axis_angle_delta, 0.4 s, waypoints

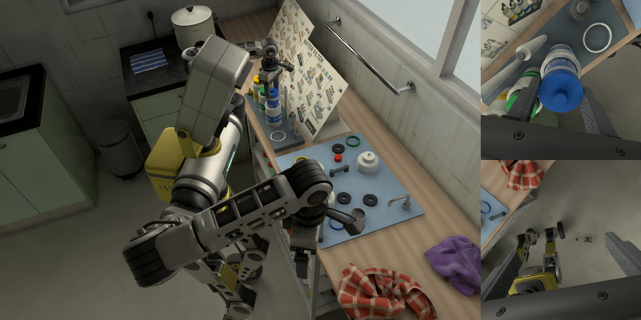R 368 -269 479, 0 0 -100, 0 -100 0, 110. L 104 569 205, 0 0 -100, -35 -94 0, 52. Base. Camera 412 -639 1158, -26 63 -74, 96 26 -12

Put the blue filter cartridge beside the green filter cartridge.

right position: -0.1 0.1 -0.1
left position: 0.0 -0.1 -4.8; rotation: -0.10 -0.48 -0.87 0.6; gripper: 4.6
base: 0.0 0.0 0.0
